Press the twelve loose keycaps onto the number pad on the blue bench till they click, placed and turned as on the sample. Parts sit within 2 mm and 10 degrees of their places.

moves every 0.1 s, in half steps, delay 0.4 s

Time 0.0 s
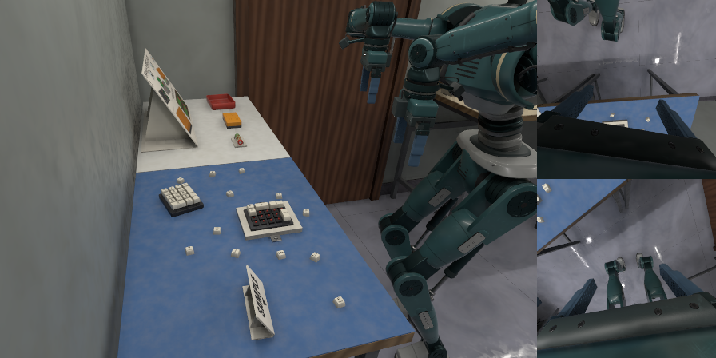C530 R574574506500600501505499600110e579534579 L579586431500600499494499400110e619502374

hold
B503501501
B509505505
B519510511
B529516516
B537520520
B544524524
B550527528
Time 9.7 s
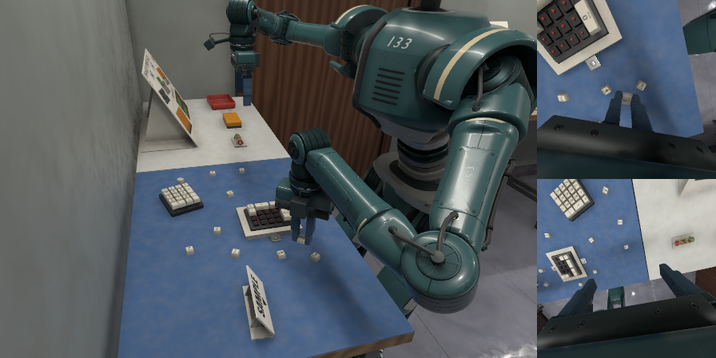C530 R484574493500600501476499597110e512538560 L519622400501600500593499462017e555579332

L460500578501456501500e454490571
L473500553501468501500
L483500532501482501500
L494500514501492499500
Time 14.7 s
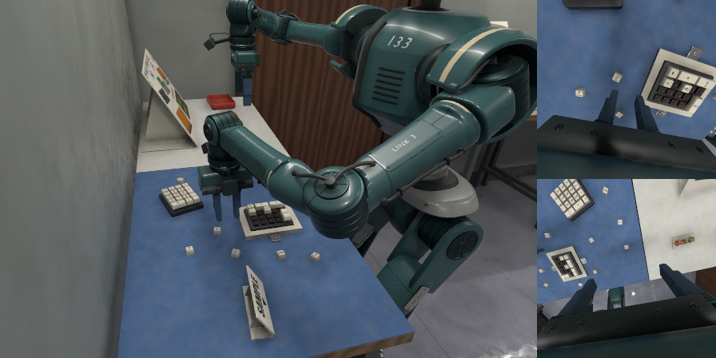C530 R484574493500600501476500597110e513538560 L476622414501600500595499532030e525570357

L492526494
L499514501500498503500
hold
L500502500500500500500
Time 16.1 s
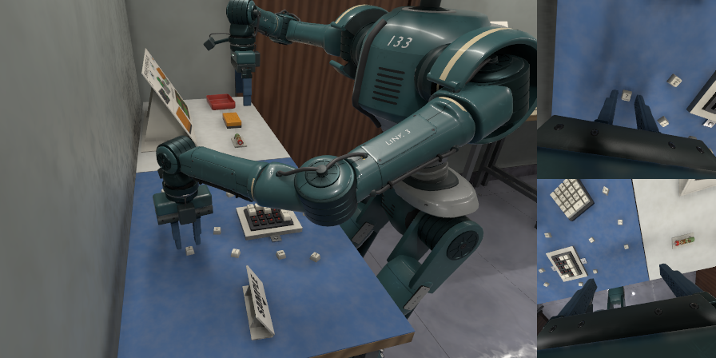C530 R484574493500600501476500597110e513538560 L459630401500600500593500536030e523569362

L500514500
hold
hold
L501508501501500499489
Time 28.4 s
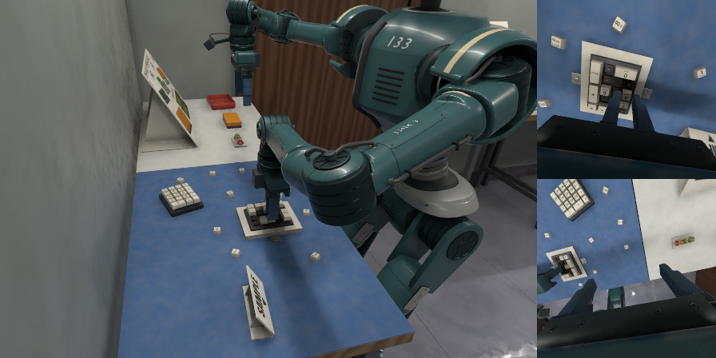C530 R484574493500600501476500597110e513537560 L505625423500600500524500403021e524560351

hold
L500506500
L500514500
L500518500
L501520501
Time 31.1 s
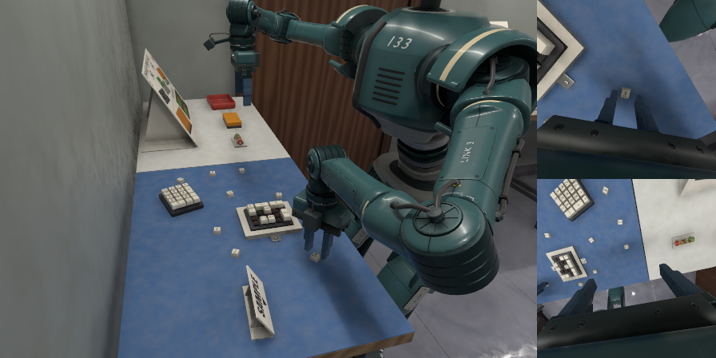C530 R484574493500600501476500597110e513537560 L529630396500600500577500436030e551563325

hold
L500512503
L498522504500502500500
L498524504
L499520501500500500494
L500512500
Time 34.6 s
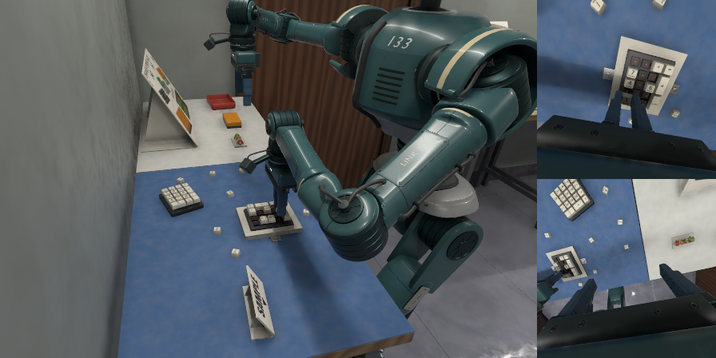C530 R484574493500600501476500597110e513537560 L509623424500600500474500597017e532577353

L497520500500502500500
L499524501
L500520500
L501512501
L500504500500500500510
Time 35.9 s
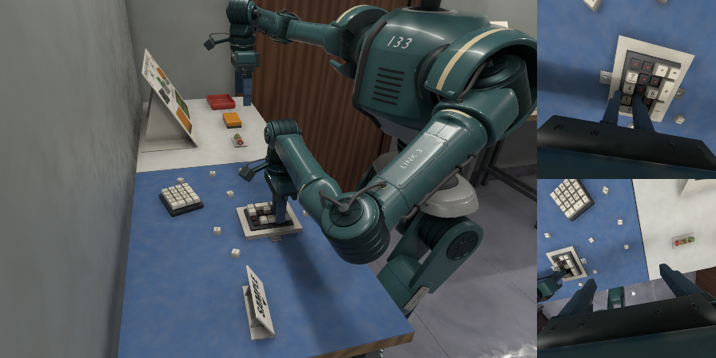C530 R484574493500600501476500597110e513537560 L509628424500600500475500597021e533579353

L500498500
hold
hold
hold
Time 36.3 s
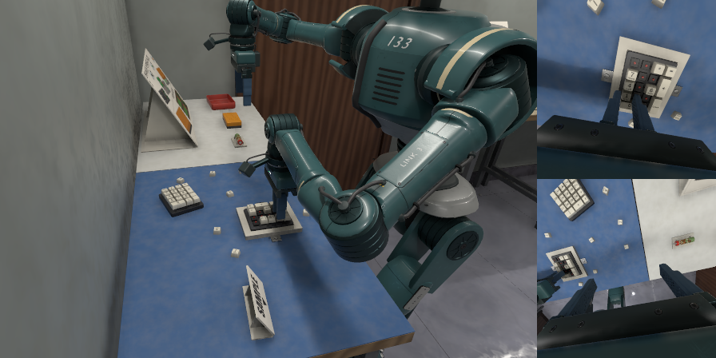C530 R484574493500600501476500597110e513537560 L509625424500600500475500597021e532578353

hold
L500502500
L500508500
L500516500
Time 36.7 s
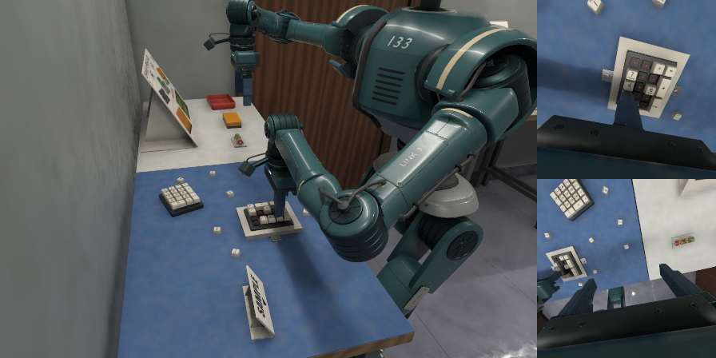C530 R484574493500600501476500597110e513537560 L509625424500600500475500597000e532578353

L500518500
L500520500
L500522500
hold
hold
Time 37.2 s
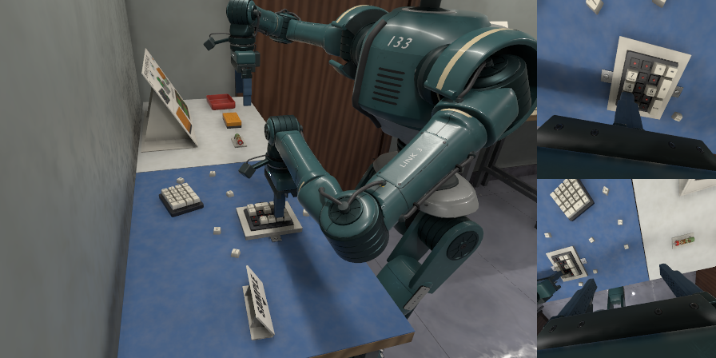C530 R484574493500600501476500597110e513537560 L509626424500600500475500597000e533578353

R491504470500514500460 L501500499
R485508437500528500460 L501480499501500499530
R481520412500540500460 L500456497
R482534402500548500460 L503440489500500500500e484462485
R483554409499550501460 L512440454e499446452
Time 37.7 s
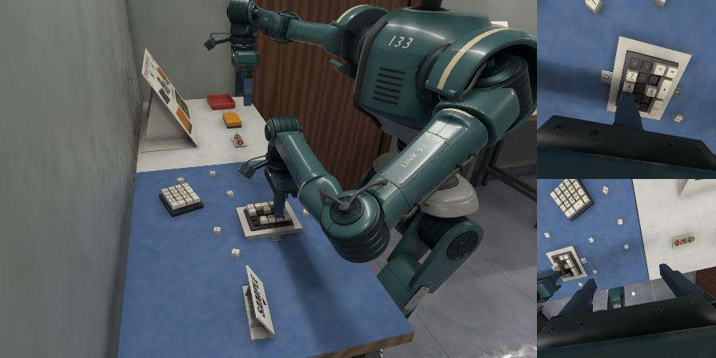C530 R484574493500600501476499597110e513537560 L509626424499600500476500597000e533578353

R484570422499552501460 L521448414e531450419
R489580439500552500460 L530468388
R493586454500552500466 L534488375500500500500
R494592470499552501500 L536500371
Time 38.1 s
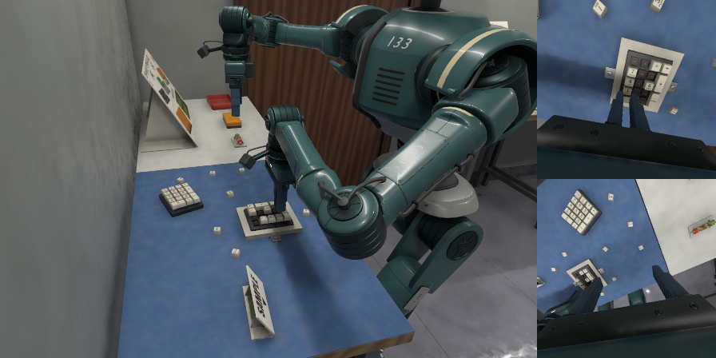C530 R480579476500600501503499600082e499540547 L509618423500600500475500597016e531574352

R495594480499552501500 L536502371
R498594489499552501500 L536500371
R500592494499550501500 L536500371
R501582499500544500500 L534500370
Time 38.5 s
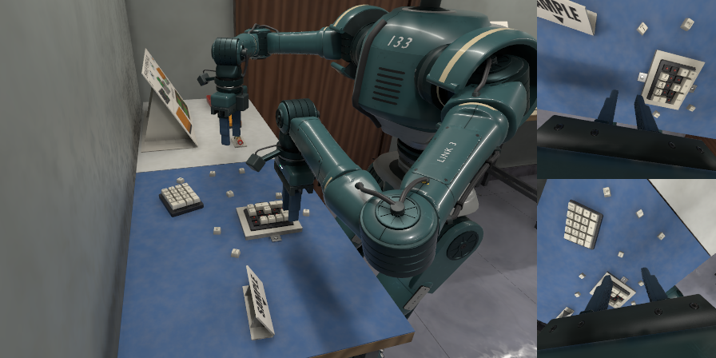C530 R477595462501600501541499591046e492547535 L515611401500600500475500597030e543566332

R500568500500536500500 L531500372
R500548500499526501500 L530500385
R500528500499516501500e501506499 L525500406499500501500
R499512501 L518500434
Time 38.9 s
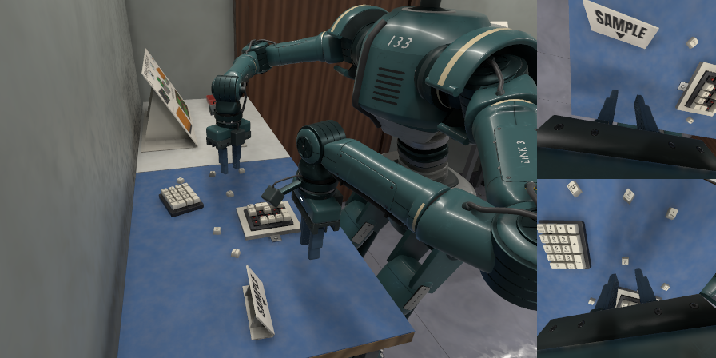C530 R477615459500600500573500569030e493557533 L522611373500600500475500597030e570556315

R499502501 L510500461
R500500500500500500500 L503500483
L502500496
R500500500
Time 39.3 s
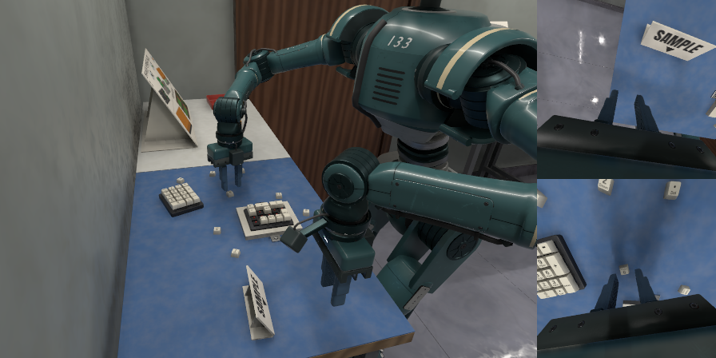C530 R477626459500600500585500552030e494561532 L529611349500600500475500597030e593545311

hold
hold
R497516500 L500500500
R493530501
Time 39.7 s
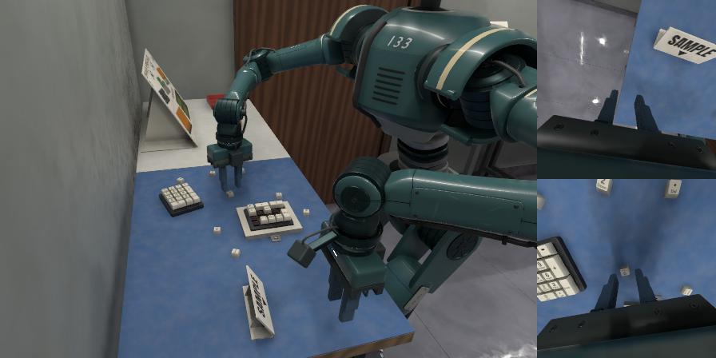C530 R477627459500600500586500551030e494561532 L530611343500600500475500597030e597543311

R494532500
R499524499500500500494
R501514499
R500506500500500500486
hold
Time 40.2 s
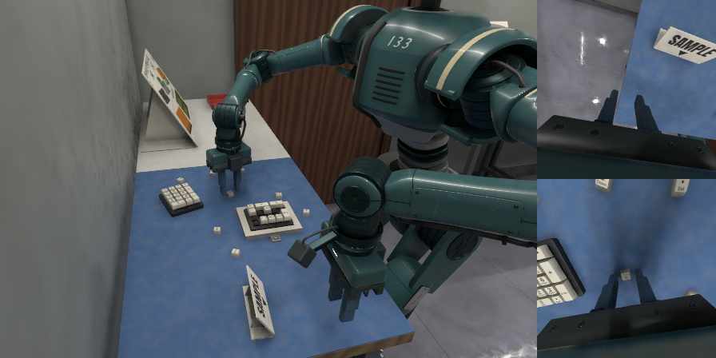C530 R476631459500600500586500551030e494563531 L530611343500600500476500597030e597543311

hold
hold
R500502500500504500494
R500488500500526500500
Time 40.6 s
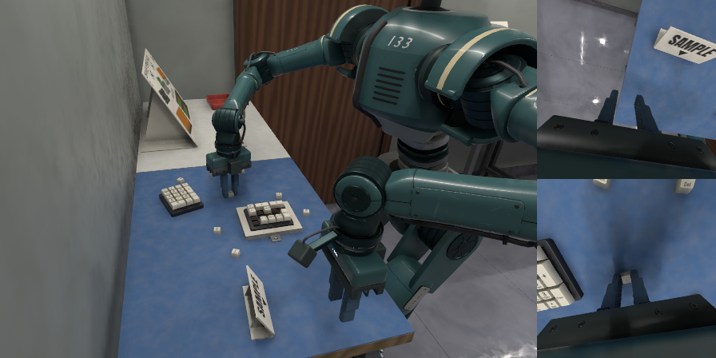C530 R476633459500600500586500551017e494564530 L530611343500600500475500597030e597543311

R503470494500554500500
R516456479500582500500
R530452461500600500500
R543464446500608500500
R552476435500610500500
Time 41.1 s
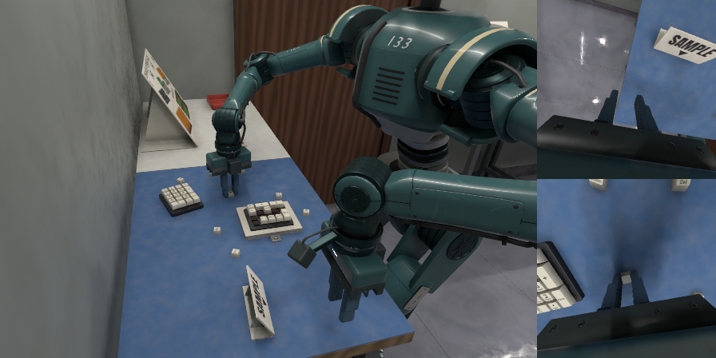C530 R476632459500600500590500544017e495564531 L530611343500600500475500597030e597543311

R556488431501610499500
R558494433500608497500
R550498440500596500500
R541500451500580500500
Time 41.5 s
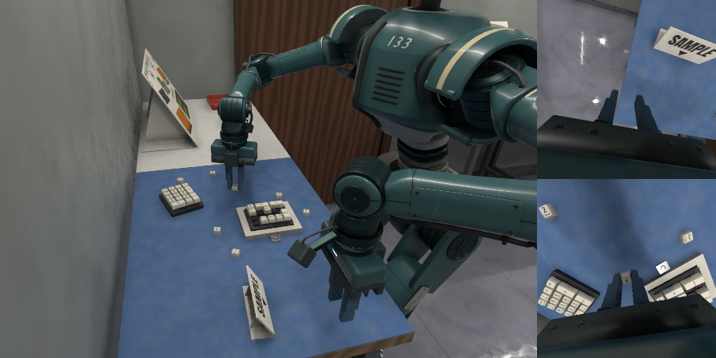C530 R481623452500600500597500477017e493565526 L530611343500600500475500597030e597543311

R528500466500556500500
R516502479500534500500
R507502490500516500500
R503500497
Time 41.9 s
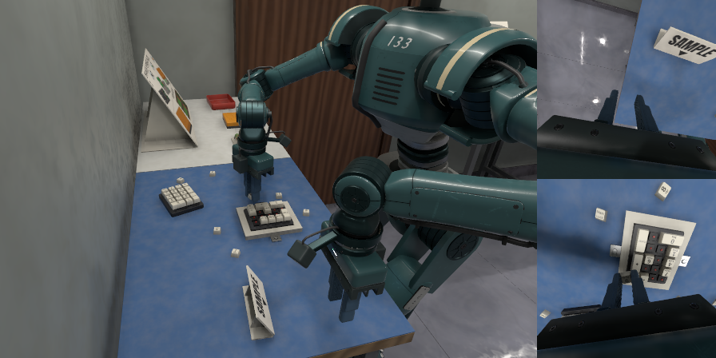C530 R493621438500600500553500415017e493573512 L530611343500600500475500597030e597543311

hold
hold
hold
hold
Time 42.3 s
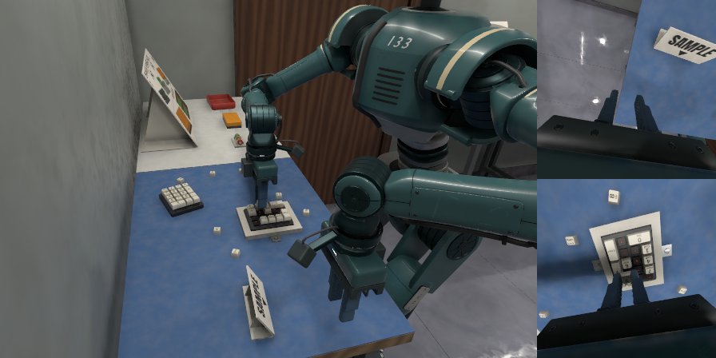C530 R497621432500600500526500404017e494577507 L530611343500600500475500597030e597543311

hold
R497502497500502500500
R496504493
R497508494
R499510499
R500512500
R500510500
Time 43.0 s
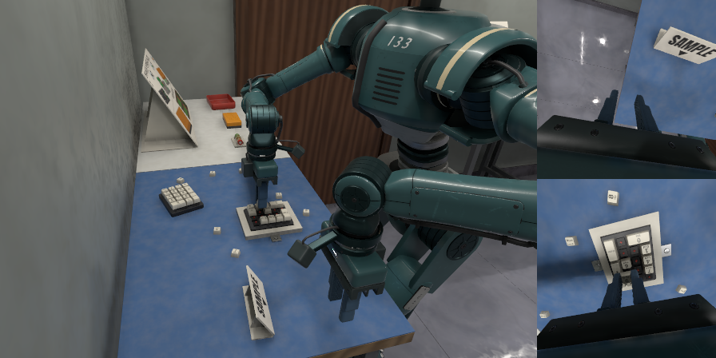C530 R497621432500600500526500403017e494577506 L530611343500600500475500597030e597543311

R500508500
R500504500500500500510
R500502500500500500504
R500500500
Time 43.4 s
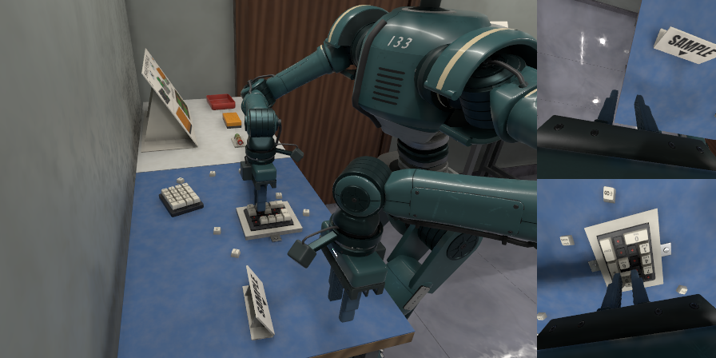C530 R497623431500600500525500403017e494578506 L530611343500600500475500597030e597543311

R500496500
R500492500
R500492500
R500496500500500500479
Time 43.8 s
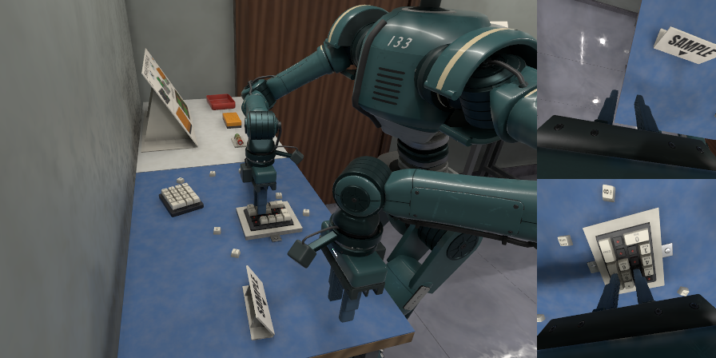C530 R497624431500600500525500403024e494578506 L530611343500600500475500597030e597543311

hold
hold
hold
R500502500
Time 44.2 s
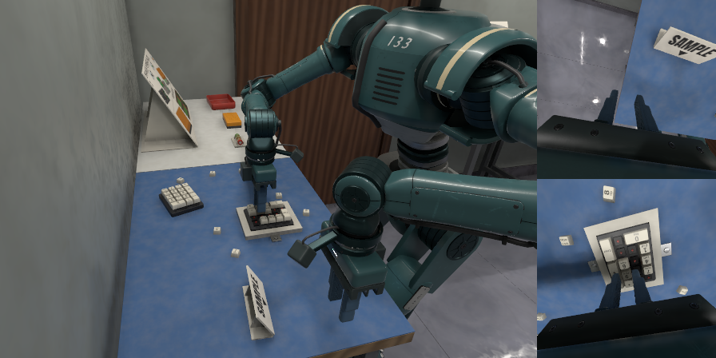C530 R497623431500600500525500403021e494578506 L530611343500600500475500597030e597543311

R500508500
R500514500
R500518500
R500520500
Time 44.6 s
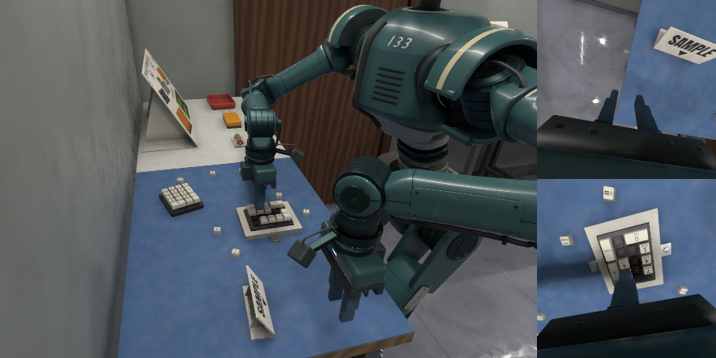C530 R497623431500600500525500403000e494578506 L530611343500600500475500597030e597543311

R501522501
hold
hold
R500500500
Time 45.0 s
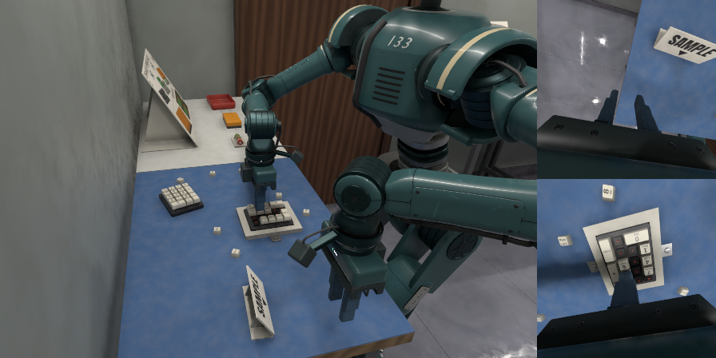C530 R497624431500600500526500403000e494578506 L530611343500600500475500597030e597543311

R496484504
R475474518499508499500
R452478536499518501530
R423490558500528500500
R401498576500532500500
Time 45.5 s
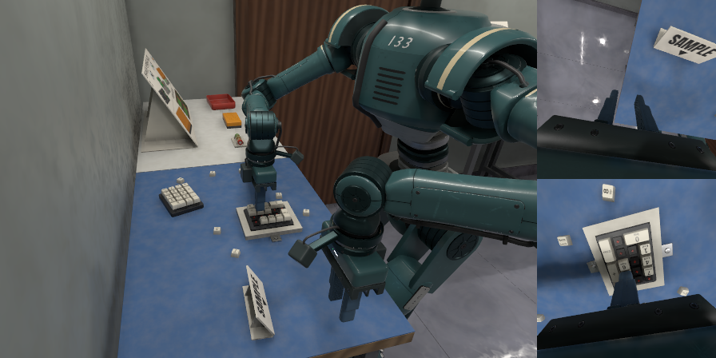C530 R497624431500600501526501403000e494578506 L530611343500600500475500597030e597543311

R389500584500534500500
R391500585500534500500
R389500584501534501500
R391500585501534501500
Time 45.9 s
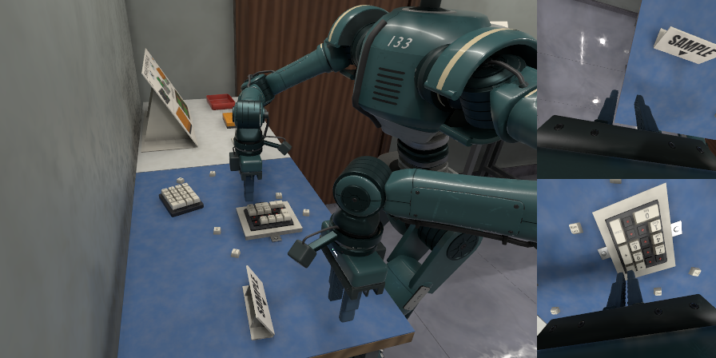C530 R487620439500600500514500401010e494575513 L530611343500600500475500597030e597543311

R392500584501534501500
R395504581501534501500
R416522565501530501500
R443538545501526501500
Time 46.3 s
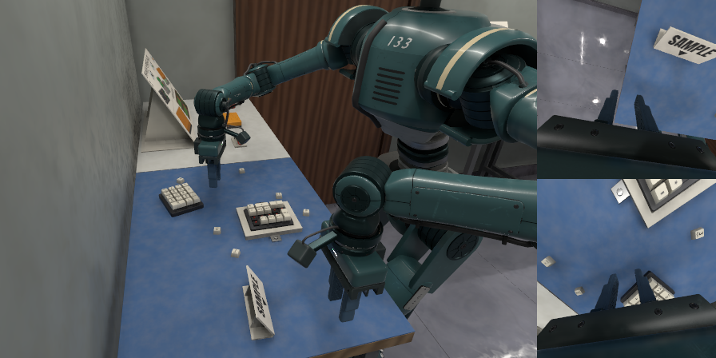C530 R464620457500600500488500401030e495570525 L530611343500600500475500597030e597543311

R471538522500518503500
R491526505500510503500
R500514500
hold
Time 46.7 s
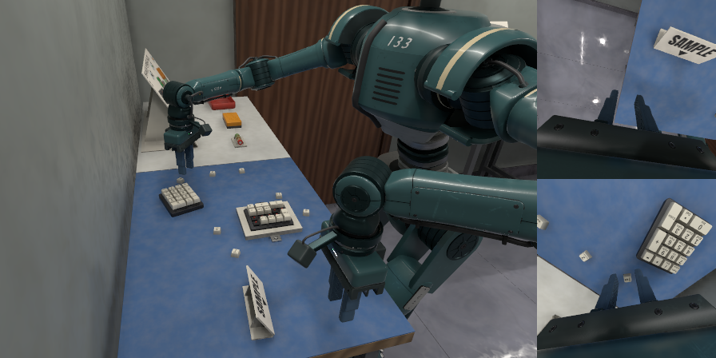C530 R442622474501600500464500407030e495567528 L530611343500600500475500597030e597543311

R501502499500500500500
hold
hold
hold
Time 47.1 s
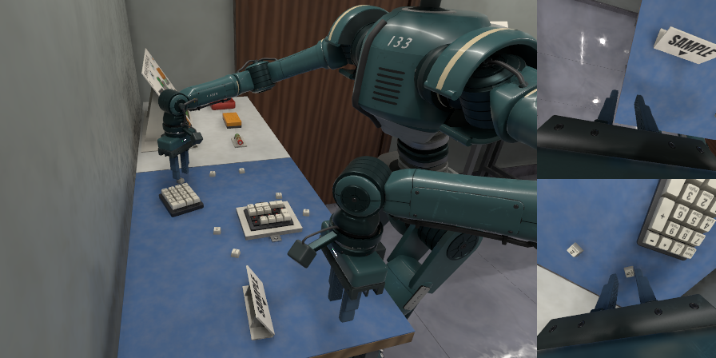C530 R439628477500600500456500410030e495569527 L530611343500600500475500597030e597543311

hold
R496504496500502500500
R495508491
R496512493500502500500
R499514499
R500518500
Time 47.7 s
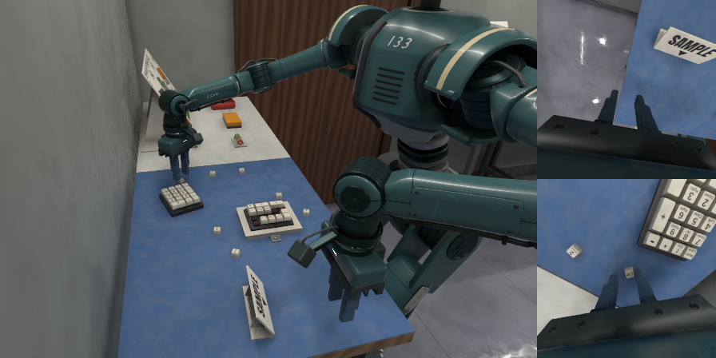C530 R439628477500600500456500410030e495569527 L530611343500600500475500597030e597543311

R500518500500500500494
R500512500
R500506500500500500484
hold
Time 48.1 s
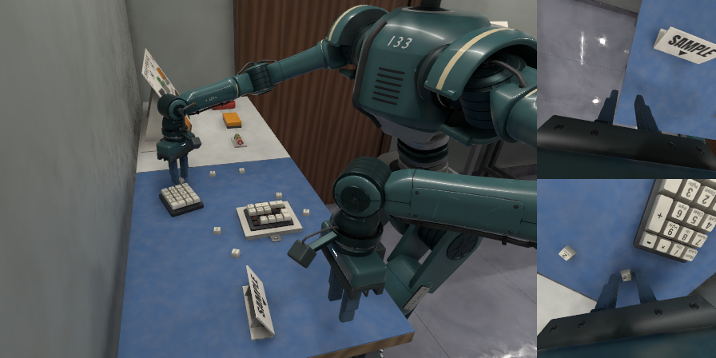C530 R438631476500600500454500411030e495570525 L530611343500600500475500597030e597543311

hold
hold
R500502500500496500494
R501480499500476500500
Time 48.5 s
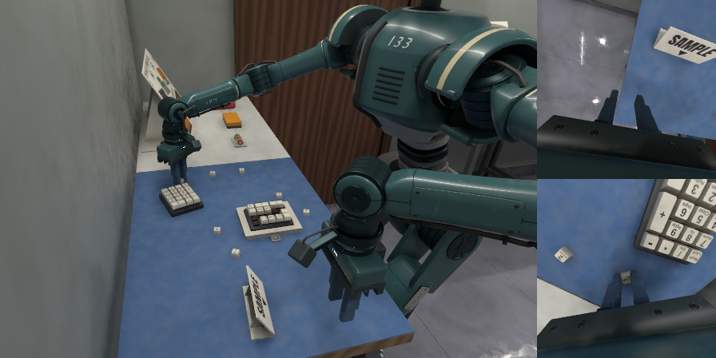C530 R438633475500600500454500411017e495570524 L530611343500600500475500597030e597543311

R509452495500452500500
R532430476500430500500
R561430454501414499500
R586452437501408499500
R605478425500406497500
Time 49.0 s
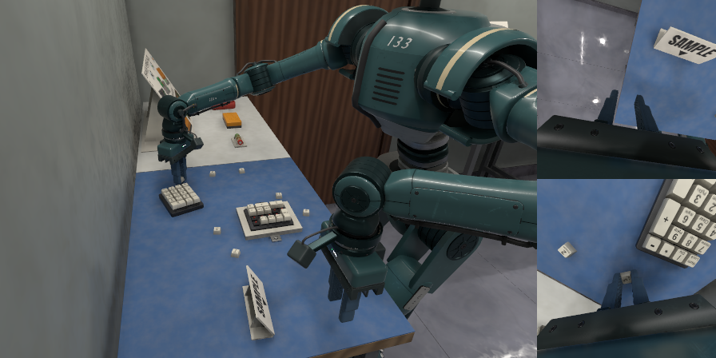C530 R438631475500600500461500408017e495570525 L530611343500600500475500597030e597543311

R613494419500406497500
R613498416499406499500
R613500416499406499500
R613500419500406497500
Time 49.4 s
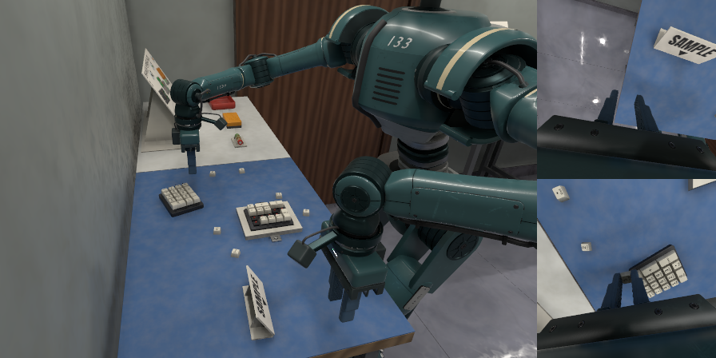C530 R453618464499600500528501404017e494565528 L530611343500600500475500597030e597543311

R613500419500406497500
R610500419499408499500
R596504430500418500500
R577510445500432500500
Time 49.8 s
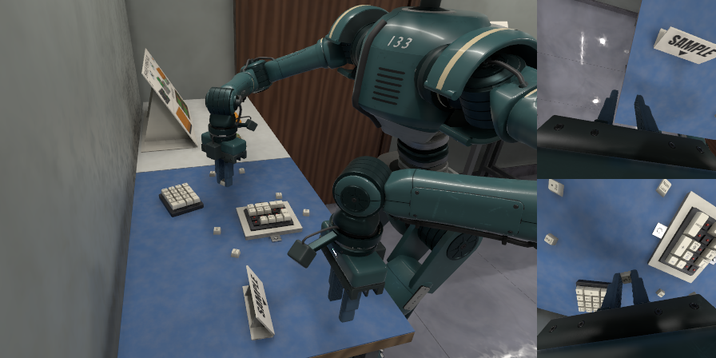C530 R474617449499600500579500439017e492567522 L530611343500600500475500597030e597543311

R546516468499454499500
R519518488499474499500
R503514497499488499500
hold
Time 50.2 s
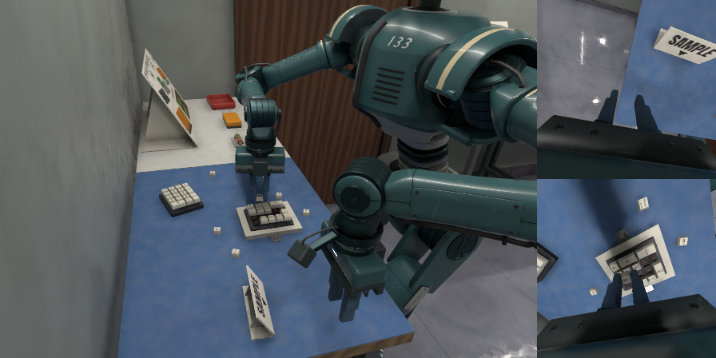C530 R499618431500600501600500508017e490569507 L530611343500600500475500597030e597543311

hold
hold
hold
hold
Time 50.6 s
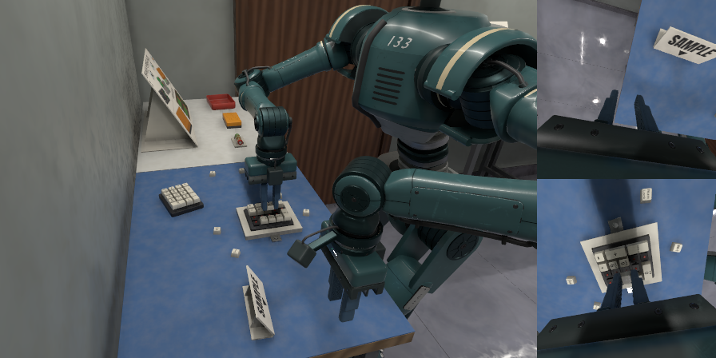C530 R503621428500600500597500526017e490570502 L530611343500600500475500597030e597543311

hold
R500510503
R500520503
R501524501
R501520499
R500512500
R500504500500500500510
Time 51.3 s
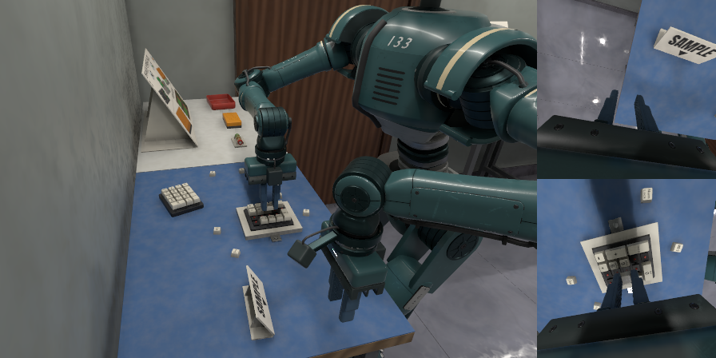C530 R503622428500600500597500526017e490570502 L530611343500600500475500597030e597543311

R500500500500500500505
R500500500
hold
R500498500
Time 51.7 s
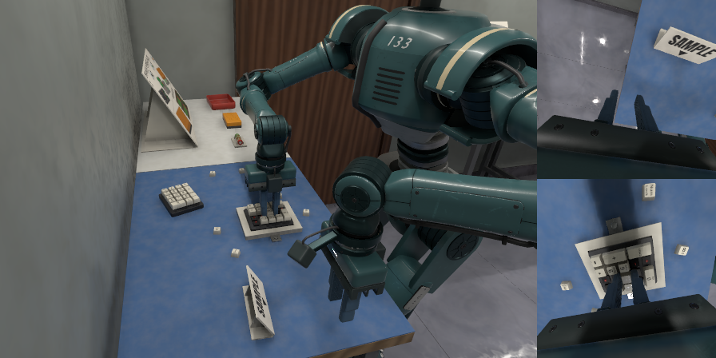C530 R503626428500600500597500526017e491572502 L530611343500600500475500597030e597543311

R500488500
R500480500
R499484499
R499494499500500500478
